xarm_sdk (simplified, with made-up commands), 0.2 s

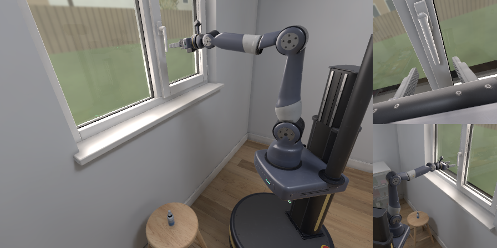R 496 -417 1332, 70 -71 -8, -71 -71 1, 70. Camera 569 665 1395, -7 -89 -45, -99 12 -8
arm.set_servo_cartesian([496.3, -417.4, 1332.2, 173.6, -85.2, -38.6])
arm.set_gripper_position(544)

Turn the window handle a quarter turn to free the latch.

arm.set_servo_cartesian([498.6, -419.6, 1331.9, 174.3, -85.2, -39.3])
